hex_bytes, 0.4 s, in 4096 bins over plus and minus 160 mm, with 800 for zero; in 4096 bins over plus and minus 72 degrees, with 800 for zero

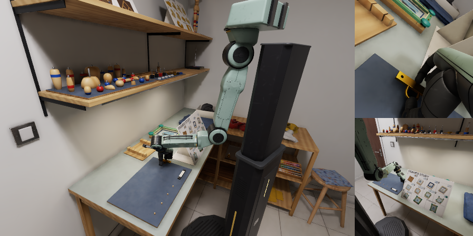R -71 718 942, 0 100 -1, 41 0 91, 19, tips 22 30 129, 23 83 130, 8 54 76, -14 52 67. Base. Camera 741, 1 38 93, 100 -3 0

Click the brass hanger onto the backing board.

8DB6A97027F57FE621F68800800800800800800800800800800800800800800800
